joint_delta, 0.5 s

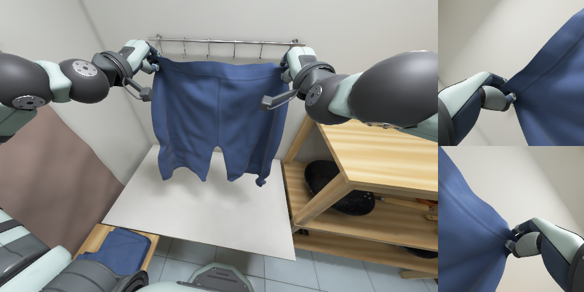R joints 152 31 70 115 61 33 -13, 545 -89 648, 77 7 -63, 63 7 78, 0, tips 13 42 100, 18 53 106, 1 50 105, -10 44 103. L joints 148 65 74 117 49 25 -48, 543 247 650, 77 -9 -63, -62 8 -78, 0, tips 14 -44 99, 20 -51 105, 5 -48 105, -10 -43 102. Torso joints 796. Base. Head 9 46. Camera 131 14 790, 69 10 -72, 15 -99 0

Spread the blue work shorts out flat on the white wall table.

R502496501612582414635500t506528480i499472486m503486493r500500500 L521533484608634446607500t504476483i496525487m499512493 B500500500
